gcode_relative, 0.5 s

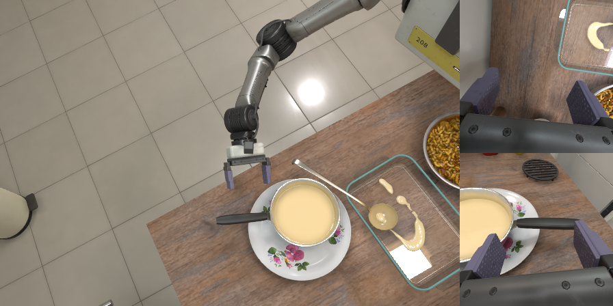R 679 -93 164, 51 77 -37, 86 -43 29, 94. L 305 490 284, 37 6 -93, -19 -97 -14, 94. Camera 818 185 1178, -14 -35 -93, -78 62 -11

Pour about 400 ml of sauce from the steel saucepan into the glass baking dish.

T1 G91 G1 X19.2 Y4.7 Z-33.7 A-4.5 B-18.1 C6.0 S94.0
